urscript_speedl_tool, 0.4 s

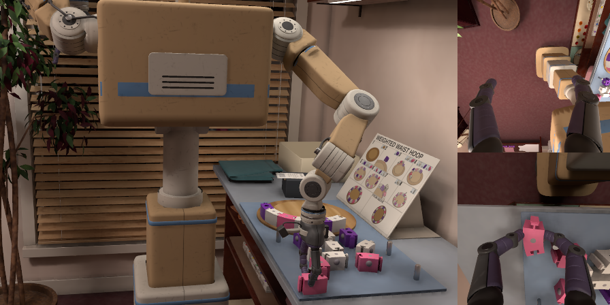R 218 578 1121, 0 100 0, -17 0 99, 28, tips 0 -23 144, 0 22 145. L -456 101 1561, 0 100 0, 98 0 21, 126, tips 0 75 146, 0 -74 147. Base. Camera 1390, 1 23 97, 100 -4 0

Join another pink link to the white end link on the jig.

speedl(in_tool([-0.009, 0.013, -0.125, 0.01, 0.00, -0.02]), a=5) # right
rq_move(228) # right
set_thumb([0.000, 0.000, 0.000]) # right
set_index([0.000, 0.000, 0.000]) # right
speedl(in_tool([0.000, 0.000, 0.000, 0.00, 0.00, 0.00]), a=5) # left
rq_move(0) # left
set_thumb([0.000, 0.000, 0.000]) # left
set_index([0.000, 0.000, 0.000]) # left
set_base([0.000, 0.000, 0.000])
